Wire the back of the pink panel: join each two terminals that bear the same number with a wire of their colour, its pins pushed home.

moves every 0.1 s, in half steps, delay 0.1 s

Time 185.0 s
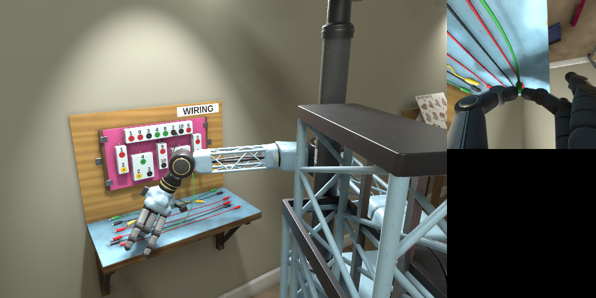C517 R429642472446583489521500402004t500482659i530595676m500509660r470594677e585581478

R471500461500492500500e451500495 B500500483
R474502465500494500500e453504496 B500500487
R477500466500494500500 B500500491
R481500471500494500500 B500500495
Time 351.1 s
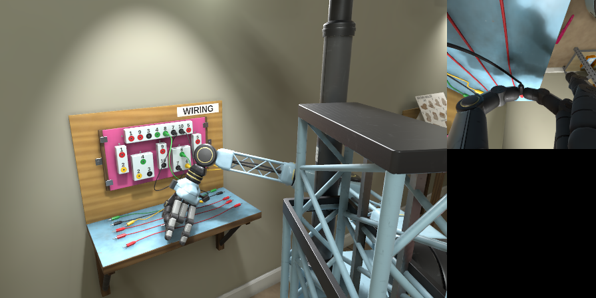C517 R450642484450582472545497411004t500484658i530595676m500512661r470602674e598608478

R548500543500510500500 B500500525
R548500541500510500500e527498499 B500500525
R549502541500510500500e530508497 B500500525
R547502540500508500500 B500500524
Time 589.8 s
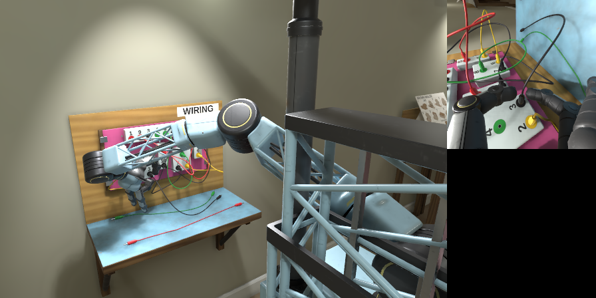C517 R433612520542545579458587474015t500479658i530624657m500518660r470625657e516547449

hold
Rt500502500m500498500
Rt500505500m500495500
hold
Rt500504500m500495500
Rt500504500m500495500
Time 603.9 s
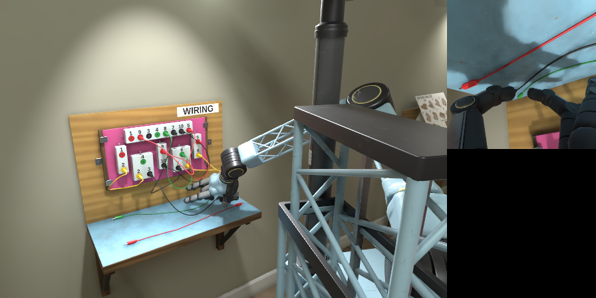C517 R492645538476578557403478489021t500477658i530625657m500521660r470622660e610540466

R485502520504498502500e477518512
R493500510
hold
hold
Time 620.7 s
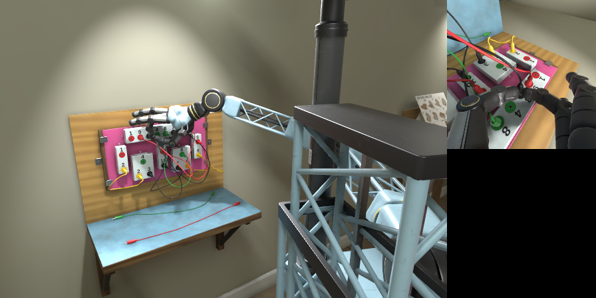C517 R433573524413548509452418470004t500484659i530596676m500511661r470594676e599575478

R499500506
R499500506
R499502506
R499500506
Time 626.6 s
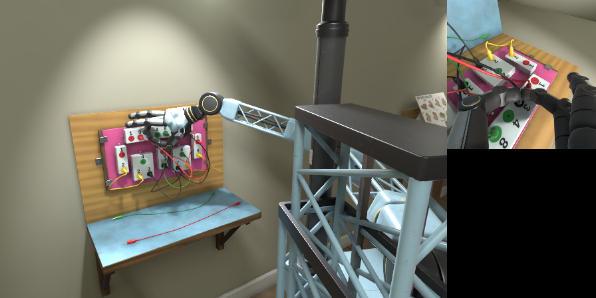C517 R431575521413548510452418470000t500487655i530598675m500507657r470597676e598575478

R494516519
R498514521499498498500
R502512523
R502506523
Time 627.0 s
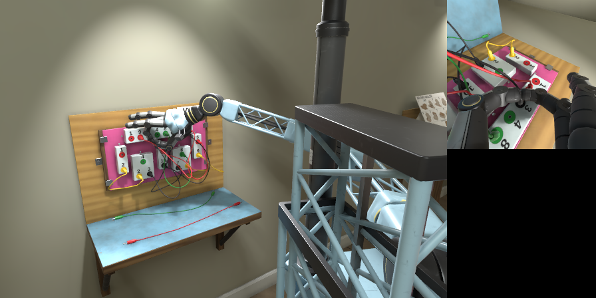C517 R431575521413548510452418469000t500488655i530598675m500508657r470597676e598576478

R501502522
R497502517
R495502511
hold
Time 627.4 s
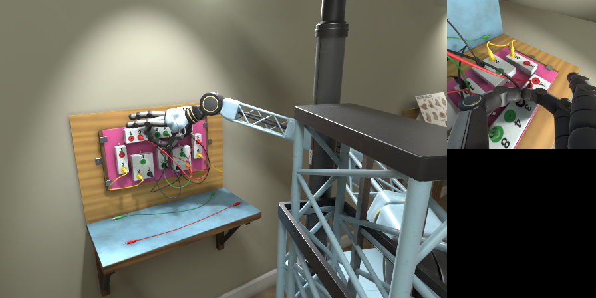C517 R431575521413548509451418470000t500488655i530598675m500508657r470597676e598575478

R495502511
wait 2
R498502511t500512494i500502499m500480488r500502499
R499502508t500503498i500512493m500493495r500513492
R503502505t500492502i500516490m500508501r500517490
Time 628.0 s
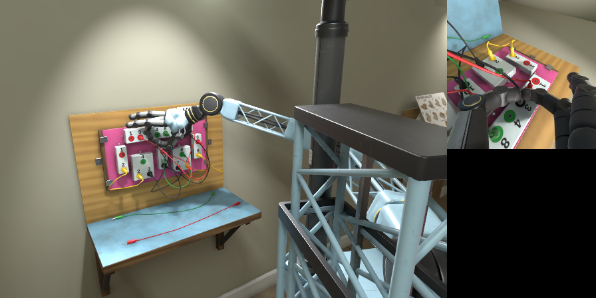C517 R431575521413548509451418470000t500488655i530599675m500508658r470598675e599575478

R510500500t500489502i500522485m500513502r500522485e488502501
R524498493t500488503m500514503r500516489e503504500
R536494482t500493502i500511491r500511491
R550488470502502496500t500497501m500503501
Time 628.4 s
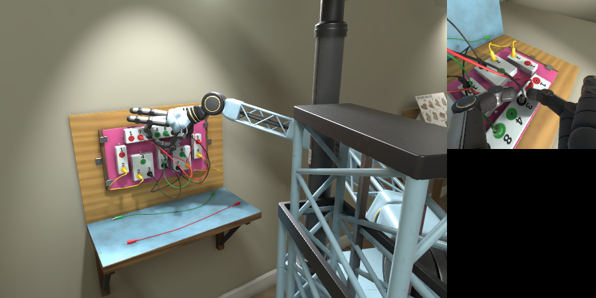C517 R434575520413548509451418470019t500478658i530621660m500520660r470622660e600576478

R553484460504504492500
R551476444508506487500i500503497m500499500e536430482
R543474433509508481500e523416477
R531468424511510477500i500504496e500402473
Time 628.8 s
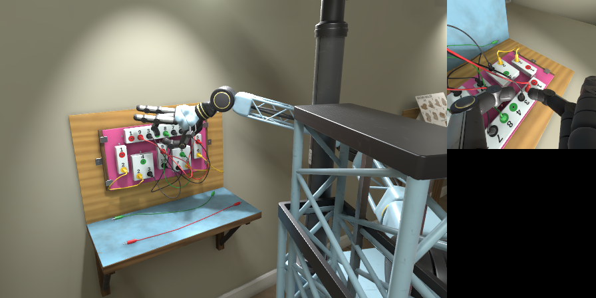C517 R444571511416553514445422469022t500476658i530622660m500522660r470623659e611567476

R521462419513512473500e481388467
R511464419516512471500r500503497e464376460
R507468417518512470500i500504496e451372452
R499486420517510468500e438384451
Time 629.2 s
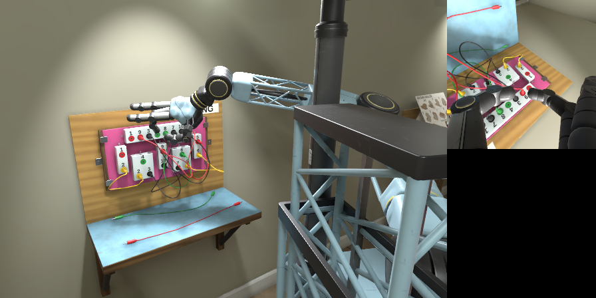C517 R448564495429565527430437467022t500476658i530622659m500521660r470623659e613546469

R493508424515508470500e425406457
R481538435515502470500e415432470
R473564445513498471500e406458481
R466586453512496472500e400478490
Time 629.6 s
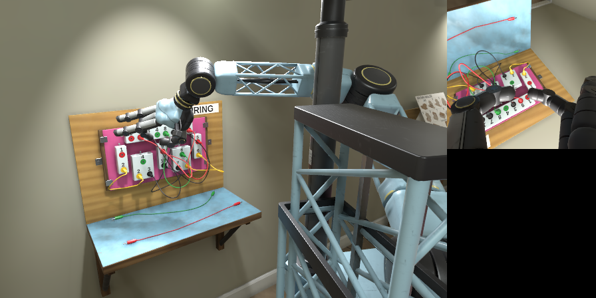C517 R445567481445574538417457464022t500476658i530622659m500521660r470623659e603527460

R464598457513494473500e395492494
R466604466513492476500e398504499
R467606474510492480500e405516504
R473610487510492486500e419530511
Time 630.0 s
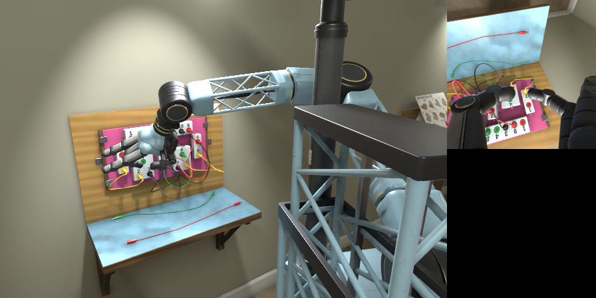C517 R438587473457580542413476457022t500476658i530622659m500521660r470623659e587524459

R477610499509492491500e434540518
R484614512509490496500e447550523
R485614520509490499500e457556526
R487614524508490501500e463564527
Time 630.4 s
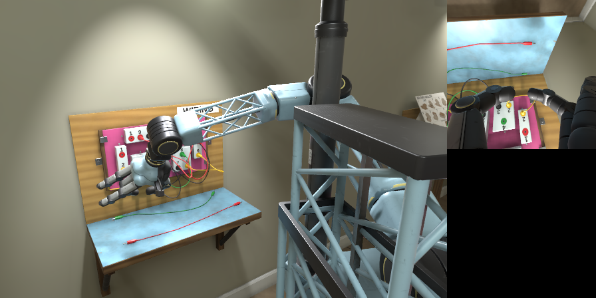C517 R433610474460580545415485450022t500476658i530622659m500521660r470623659e576531462

R486612525507490503500e464568528
R485604530507490503500e464566526
R481590538507490503500e466564522
R478572548507492503500e468560518
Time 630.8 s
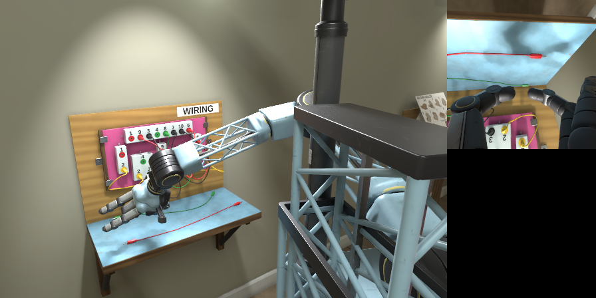C517 R430632480456577546418487444022t500476658i530622659m500521660r470623659e572543467

R475554557505494504500e469556515
R470538568505494504500e469550512
R465524574505494504500e469542508
R464516577505496504500e467540506
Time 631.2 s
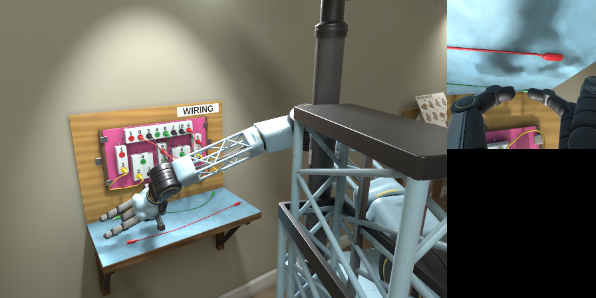C517 R424643492453575547421488440022t500476658i530622659m500521660r470623659e568553471

R464512577503496505500e466540504
R468512569503496505500e468538503
R473510559503496505500
R480504541
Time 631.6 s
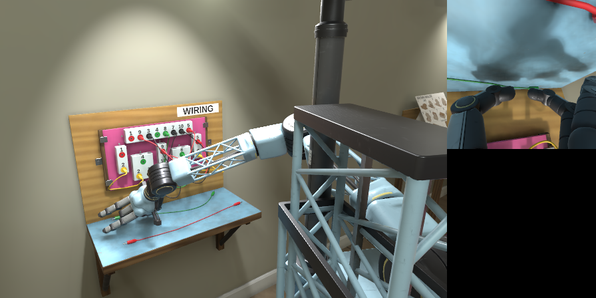C517 R416646506450573547423488437022t500476658i530622659m500521660r470623659e564560472

R489502530502500503500
R496500518
hold
hold
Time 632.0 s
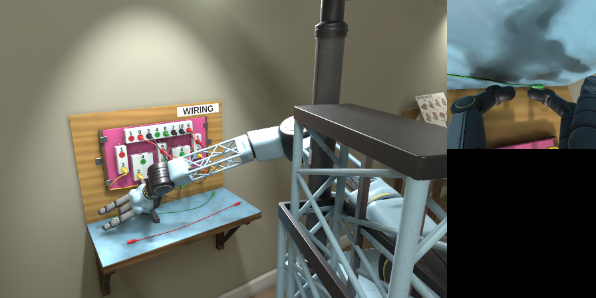C517 R414646512449572548423488437022t500476658i530622659m500521660r470623659e562563472

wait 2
R501500502
R497502510
R492502520
R486504535e472526498
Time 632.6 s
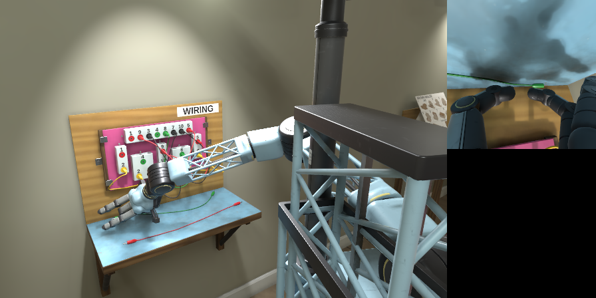C517 R413646512449571548424488437022t500476658i530622659m500521660r470623659e561563472

R481508543
R482516540
R487518527
R497518510
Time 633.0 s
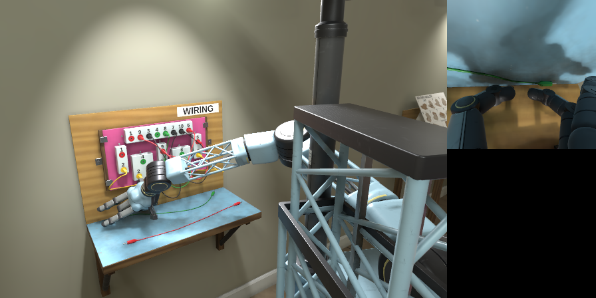C517 R410648520449572548423488437022t500476658i530622659m500521660r470623659e558567472

R507518495
R518512477498502501500
R526504464496504501500i500505495
R531502454494504499500e510490500
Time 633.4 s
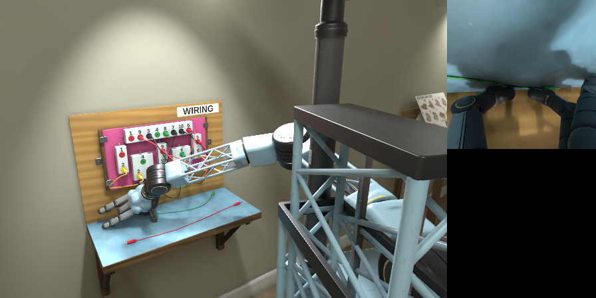C517 R410651520449571548423487437021t500477658i530622659m500521660r470623659e558568472

R534502448493506500500i500503497e514494502
R538502446493508500500
R538502446492508499500
R538502446492506499500i500503497
